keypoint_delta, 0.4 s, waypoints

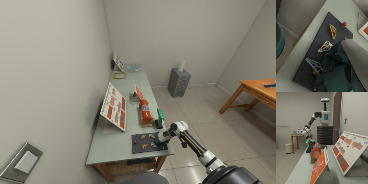R 183 751 324, 1 100 2, -100 1 -9, 10, tips 18 29 106, 17 65 108, 6 43 69, -10 41 61, -22 40 55. Base. Camera 769, 0 61 79, 100 0 0

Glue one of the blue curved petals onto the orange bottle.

R447435528545487466557498487t500501500i501497498m500500501r500500500l501500501
